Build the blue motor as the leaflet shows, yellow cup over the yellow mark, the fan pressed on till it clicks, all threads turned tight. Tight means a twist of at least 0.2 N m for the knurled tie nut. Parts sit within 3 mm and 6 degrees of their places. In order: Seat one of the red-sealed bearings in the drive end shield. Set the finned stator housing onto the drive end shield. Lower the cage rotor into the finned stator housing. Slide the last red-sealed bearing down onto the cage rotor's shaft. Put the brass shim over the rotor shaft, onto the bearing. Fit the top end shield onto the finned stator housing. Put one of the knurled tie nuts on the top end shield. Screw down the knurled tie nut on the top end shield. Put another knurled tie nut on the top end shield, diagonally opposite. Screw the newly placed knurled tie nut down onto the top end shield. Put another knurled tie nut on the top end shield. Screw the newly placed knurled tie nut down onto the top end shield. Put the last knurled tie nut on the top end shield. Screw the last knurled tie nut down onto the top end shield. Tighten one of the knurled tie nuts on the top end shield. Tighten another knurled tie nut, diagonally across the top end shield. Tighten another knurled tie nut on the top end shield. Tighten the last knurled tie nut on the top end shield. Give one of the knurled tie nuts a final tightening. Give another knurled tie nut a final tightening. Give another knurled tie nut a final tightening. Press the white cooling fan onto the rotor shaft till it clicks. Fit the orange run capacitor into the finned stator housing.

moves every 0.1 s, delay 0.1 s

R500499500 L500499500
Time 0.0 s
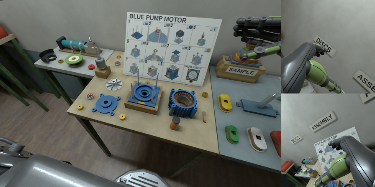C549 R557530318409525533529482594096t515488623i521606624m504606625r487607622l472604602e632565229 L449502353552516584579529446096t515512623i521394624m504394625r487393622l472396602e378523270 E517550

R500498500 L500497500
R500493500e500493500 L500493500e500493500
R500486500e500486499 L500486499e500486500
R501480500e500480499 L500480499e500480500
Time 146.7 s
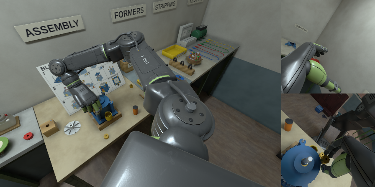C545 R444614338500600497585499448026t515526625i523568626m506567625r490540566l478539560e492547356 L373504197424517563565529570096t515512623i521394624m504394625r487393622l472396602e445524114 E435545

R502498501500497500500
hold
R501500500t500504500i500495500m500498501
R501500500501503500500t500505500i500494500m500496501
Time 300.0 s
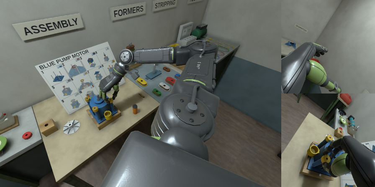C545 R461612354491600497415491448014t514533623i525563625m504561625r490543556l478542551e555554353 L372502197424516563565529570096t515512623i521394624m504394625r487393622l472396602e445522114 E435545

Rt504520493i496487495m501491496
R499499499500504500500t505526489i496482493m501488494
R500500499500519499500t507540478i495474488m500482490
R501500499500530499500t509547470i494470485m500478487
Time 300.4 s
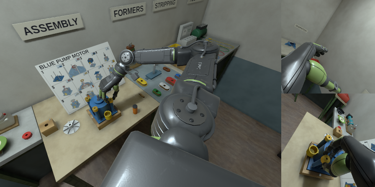C545 R461612353491600497413490451015t514533623i525564625m505561624r490543556l478542551e556554352 L372501197424516563565529570096t515512623i521394624m504394625r487393622l472396602e445522114 E435545

R501499499500521500500t509548469m499477487
Rt511547469i493470485m500476486
Rt512545470i493471485
Rt511543474i493472487m499478488
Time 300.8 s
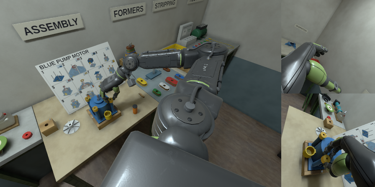C545 R461612353490600499403490477012t512534623i527562625m505562625r490543556l478542551e561554349 L372502197424516563565529570096t515512623i521394624m504394625r487393622l472396602e445522114 E435545

R499499500500504500500t511538478i493475488m500480489
R500499499500515500500t510536481i494476490m500482491e506503495
R501499497499526499500t509534483i496477490m497484492
R501499497500524500500t509531486m496486493
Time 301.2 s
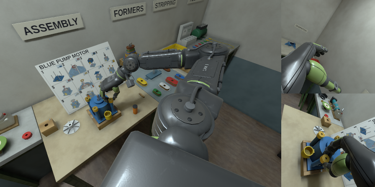C545 R461612354490600500401490487014t513534623i526563625m509562625r490543556l478542551e563554348 L372502197424517563565529570096t515512623i521394624m504394625r487393622l472396602e446522114 E435545

R500499499500512500500t512529487i495479491
hold
R500498499t514530486i494478491
Rt514535483i496476490m500486493
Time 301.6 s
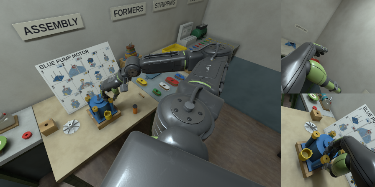C545 R461612353491600501401491508013t510534623i524563625m505560624r490543556l478542551e564554347 L372501197424516563565529570096t515512623i521394624m504394625r487393622l472396602e445522114 E435545

Rt507519494i498487496m500493497
Rt499500500i500499500m500501500
Rt499498500i499502500m500503501
Rt499496499i499504499m500505500
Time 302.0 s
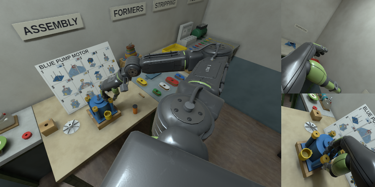C545 R461612353491600501401491508014t511533623i525564626m505560624r490543556l478542551e564554347 L372501197424517563565529570096t515512623i521394624m504394625r487393622l472396602e445522114 E435545

Rt501491500i499507499m500509500r500499502l500499501
Rt503490500i499507499m501510500r501496504l501497503
Rt504494501i500503500m501506501r500499505l500499504
R500500500t503498501i500499500m501501501r500499503l501499503
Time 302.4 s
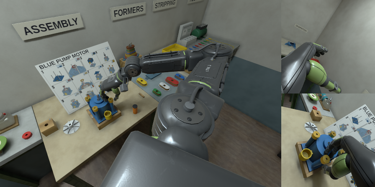C545 R461611353491600501401491508030t511525623i524571625m505569624r490542557l478541552e564554347 L372501197424516563565529570096t515512623i521394624m504394625r487393622l472396602e445522114 E435545

R500498500r500501505l501499506
R500494499
R500489499
R500488499r500500502
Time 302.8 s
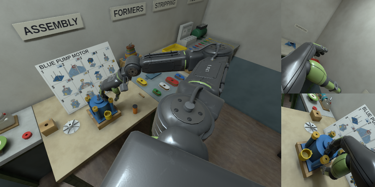C545 R461610353491600501401491508032t514523624i524570625m506570625r490541564l479539559e564554347 L372501197424516563565529570096t515512623i521394624m504394625r487393622l472396602e445522114 E435545

R500490499
Rr500499501
R499498500r500499501
hold
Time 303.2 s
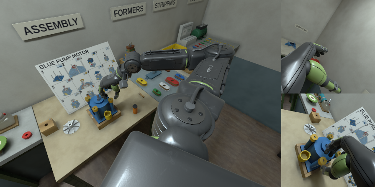C545 R461607353491600501401491508032t514523624i524570625m506570625r490541565l479539559e565554347 L372501197424516563565529570096t515512623i521394624m504394625r487393622l472396602e445522114 E435545

hold
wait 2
R499499500
R498499500
hold
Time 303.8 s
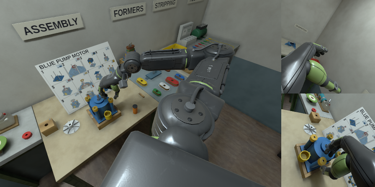C545 R461607353491600501401491508032t514523624i524570625m506570625r490540566l479539559e564554347 L372501197424516563565529570096t515512623i521394624m504394625r487393622l472396602e445522114 E435545

hold
hold
R500492500500498500500t501503500m500498500
R498485502500495500500t502512498i500496499m500494498r500500498l500501498
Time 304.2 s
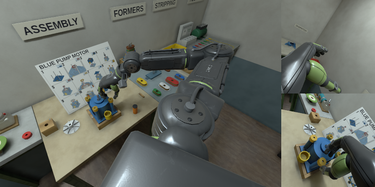C545 R461606353491600501401491507032t514523624i524570625m506570625r490540566l479539559e564554347 L372501197424516563565529570096t515512623i521394624m504394625r487393622l472396602e445522114 E435545

R494482507500486499500t501505499i500499500m500497499r500500499l500501500
R489482512500476499500t500498501i500500501m501502501r500500501l500500501
R485488516500468500500r500500501
R483495518500463500500m500503501
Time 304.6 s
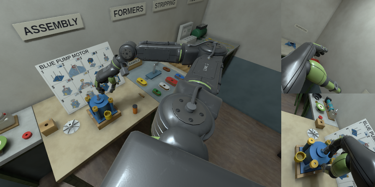C545 R457599358492600499404492475028t515526624i524570626m506569625r490540566l479539560e556553352 L372501197424516563565529570096t515512623i521394624m504394625r487393622l472396602e445522114 E435545

R483499520500459500500t500498500m500501500e451491522
R482501521500456500500e440487521 Le499499500
R482507519500460501500
R486514515500468502500
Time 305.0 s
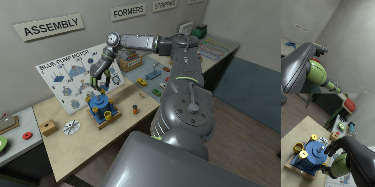C545 R450600365493600495431492428030t515524624i524570626m506570626r490540566l479539560e539551358 L372502197424517563565529570096t515512623i521394624m504394625r487393622l472396602e445522114 E435545

R493522509500479501500
R498525504501491500500
R501521501
R501512500
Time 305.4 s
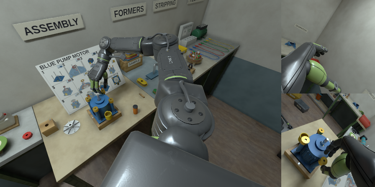C545 R447610369494600493452491413031t515524624i524570626m506570626r490540566l479539560e523551361 L372502197424517563565529570096t515512623i521394624m504394625r487393622l472396602e446522114 E435545

R500505500500500500500
hold
hold
hold
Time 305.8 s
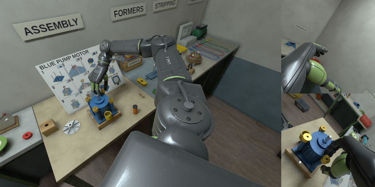C545 R446612369494600493452491413031t515524624i524570626m506570626r490540566l479539560e522552361 L372502197424517563565529570096t515512623i521394624m504394625r487393622l472396602e446522114 E435545

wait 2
R502499499
R502498498
hold
R501498499
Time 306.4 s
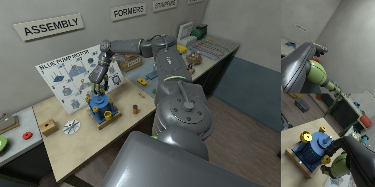C545 R447612369494600493452491413031t515524624i524570626m506570626r490540566l479539560e522552361 L372502197424517563565529570096t515512623i521394624m504394625r487393622l472396602e445522114 E435545

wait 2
Rt500507500i500494500m500492500
Rt500511500m500489500
Rt500507500i500494500m500494500
Rt500501500i500494499m500499499
